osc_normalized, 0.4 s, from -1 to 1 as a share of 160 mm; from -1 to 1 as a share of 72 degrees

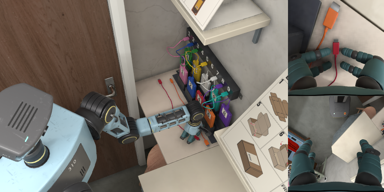R 331 -81 565, 0 0 -100, 0 100 0, 112, tips 19 -66 131, 19 66 131, -19 66 131, -19 -66 131. L 309 544 -7, 2 -1 -100, -22 -98 0, 20, tips 19 18 109, 19 -18 109, -19 -17 108, -19 18 109. Base. Camera 502 -124 1240, -34 50 -80, 87 49 -6

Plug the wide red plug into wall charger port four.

[-0.001, -0.007, 0.000, 0.000, 0.000, 0.000, -1.00, 0.000, 0.000, 0.000, 0.000, 0.000, 0.000, 0.000, 0.000, 0.000, 0.000, 0.000, 0.000, 0.000, -0.003, -0.005, 0.000, 0.000, 0.000, 0.77, 0.000, -0.033, -0.002, 0.000, 0.034, 0.000, 0.000, 0.027, 0.002, 0.000, -0.028, 0.002, 0.000, 0.000, 0.000]
